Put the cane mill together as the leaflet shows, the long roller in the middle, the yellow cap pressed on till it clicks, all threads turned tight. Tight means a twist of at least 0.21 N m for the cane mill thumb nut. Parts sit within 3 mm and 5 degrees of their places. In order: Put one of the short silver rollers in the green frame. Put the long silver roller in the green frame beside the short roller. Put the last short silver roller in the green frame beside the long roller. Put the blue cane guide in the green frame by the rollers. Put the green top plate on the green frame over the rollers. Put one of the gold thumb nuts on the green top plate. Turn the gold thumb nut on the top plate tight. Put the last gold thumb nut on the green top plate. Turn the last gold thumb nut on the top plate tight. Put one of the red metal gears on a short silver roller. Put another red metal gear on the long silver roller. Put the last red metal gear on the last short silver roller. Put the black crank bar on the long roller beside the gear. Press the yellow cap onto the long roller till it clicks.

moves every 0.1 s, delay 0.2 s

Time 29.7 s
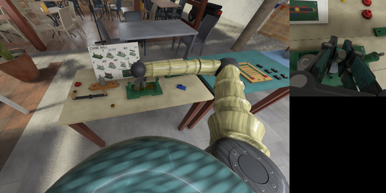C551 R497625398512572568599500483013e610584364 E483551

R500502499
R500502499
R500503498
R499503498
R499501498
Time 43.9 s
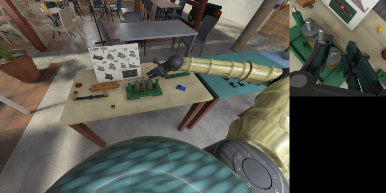C551 R512619396451572549570499571029e654573328 E483551

R499477500e500478500
R499479500e500479500
R499480499e500480500
R499481499e500481500
R499483500e501482500
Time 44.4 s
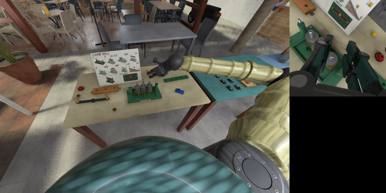C551 R512618396451572549570499571029e654573328 E483551

R500484500e500483500
R500481500e500482500
R500480499e500481500
R499480499e500480500
R499479500e500479500
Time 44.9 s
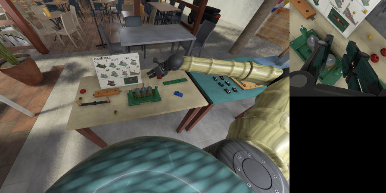C551 R512618396451572549570499571029e654573328 E483551

R499479500e500479500
R499480500e501480500
R499480499e500481500
R500482499e500483500
R500482500e500483500
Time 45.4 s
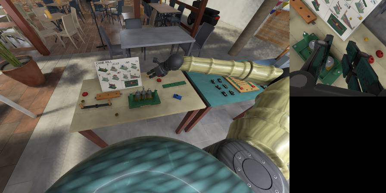C551 R512618396451572549570499571029e654573328 E483551

R499481500e500481500
R499482500e500481500
R499486499e500483500
R500490499e500487500
Re500493501
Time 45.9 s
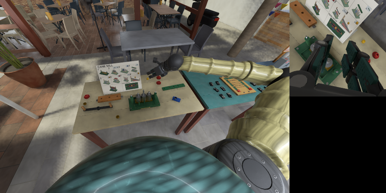C551 R512618396451572549570499571029e654573328 E483551

hold
R499500500
hold
hold
R506507501497500497500
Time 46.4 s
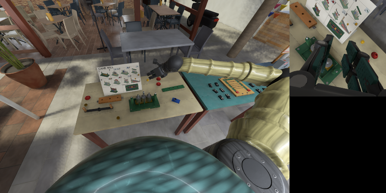C551 R512620395451572549570499571029e654575328 E483551

R513516502494499493500
R520524504492498490500
R524529505490498487500
R527532505489497485500
R527533505488497485500
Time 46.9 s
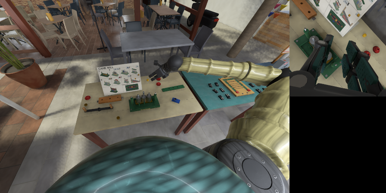C551 R519628397459581541569498573029e653574329 E483551

R528534505488498485500e492503510
R528533505489498484540e491505511
R528533505488497484540e488505514
R528533506488497485540
R528533505489497484523
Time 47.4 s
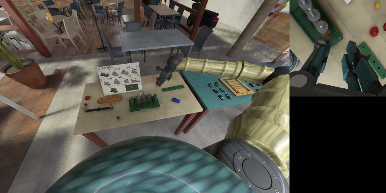C551 R534646400482596520564496577041e649576333 E483551

R528533505489497484500
R528532505489498484500
R528533505488498484500
R527532505489497484500
R527532506489497484500e480512518
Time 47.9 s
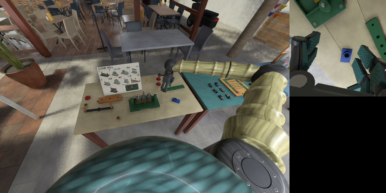C551 R550664402509600498558496581076e642578342 E483551

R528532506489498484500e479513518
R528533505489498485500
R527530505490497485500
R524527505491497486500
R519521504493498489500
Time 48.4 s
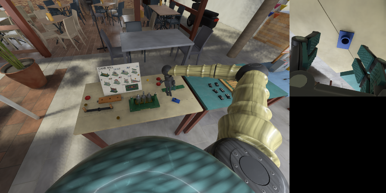C551 R565682405536591478554499584076e631584351 E483551

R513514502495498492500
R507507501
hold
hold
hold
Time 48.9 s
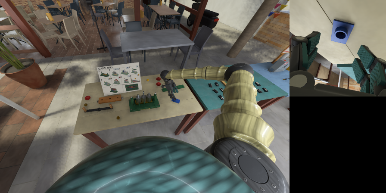C551 R573691407549582471551500586076e625586355 E483551

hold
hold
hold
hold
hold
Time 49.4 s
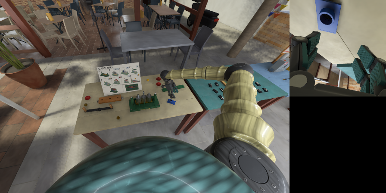C551 R573691407549582471551500586076e625586355 E483551

R498499499
R492497495501498503500
R485495490503496507500
R477492485505493511500
R472491481506492513500e520498485
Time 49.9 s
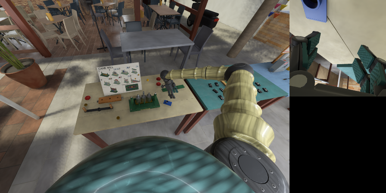C551 R571690405547584473549501587076e627585353 E483551

R471493481506491514500
R474498483506492513500
R482504489505493510500
R490508494503495507500
R496506497501498505500
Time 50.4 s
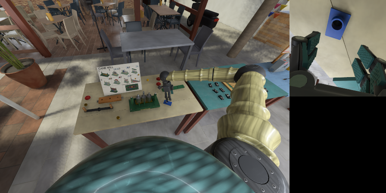C551 R557687397530595489535500594076e635584347 E483551

hold
R500500500
hold
hold
hold
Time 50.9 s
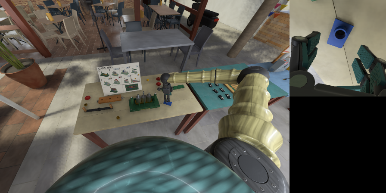C551 R555689396524597491532500595076e636585346 E483551

R502508498500502500469
R505517497500504500500
R506522497500505500500
R506522497500505499500
R505519498501504499500
R503515498501502500500
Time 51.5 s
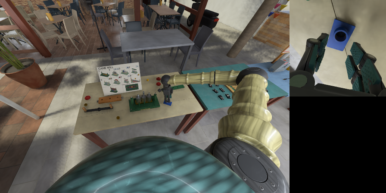C551 R558696395524596490538500593045e636588346 E483551

R502512498e501507498
R502510499
R501506500
hold
hold
